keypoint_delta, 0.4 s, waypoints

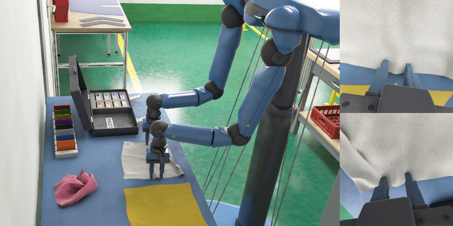R -2 1088 1602, 0 100 5, -99 0 -12, 33. L 28 1088 1354, 0 100 -5, 99 0 12, 32. Base. Camera 1102, 4 50 87, 100 -8 0

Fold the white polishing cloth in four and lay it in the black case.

R500501500494501501505501502 L500502500496501499504501500 B500500500
